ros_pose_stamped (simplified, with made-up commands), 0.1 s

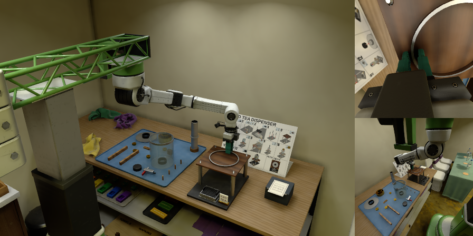R 742 -336 170, -3 0 -100, -100 0 3, 20. Base. Camera -685 -869 1073, 77 47 -42, 51 -86 -2
pose: {position: {x: 0.7419, y: -0.3362, z: 0.1702}, orientation: {x: 0.708, y: -0.706, z: -0.009, w: 0.010}}
gripper: {position: 0.0201}
base: {forward: 0.0000, left: 0.0000, turn_left: 0.000}

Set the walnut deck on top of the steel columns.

pose: {position: {x: 0.7478, y: -0.3113, z: 0.1878}, orientation: {x: 0.720, y: -0.693, z: -0.009, w: 0.010}}
gripper: {position: 0.0425}
